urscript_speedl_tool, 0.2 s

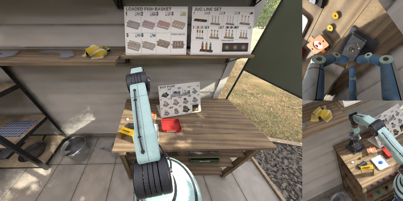R -95 576 776, -1 100 -1, -21 0 98, 23, tips 0 -20 132, 17 10 132, -17 10 132. Base. Head -90 38. Camera 718, 0 61 79, 100 0 0

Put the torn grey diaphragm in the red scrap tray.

speedl(in_tool([-0.006, 0.004, 0.003, 0.00, 0.00, 0.00]), a=5)
rq_move(213)
set_thumb([0.000, 0.000, 0.000])
set_index([0.000, 0.000, 0.000])
set_middle([0.000, 0.000, 0.000])
set_base([0.000, 0.000, 0.00])
set_head([0.00, 0.00])
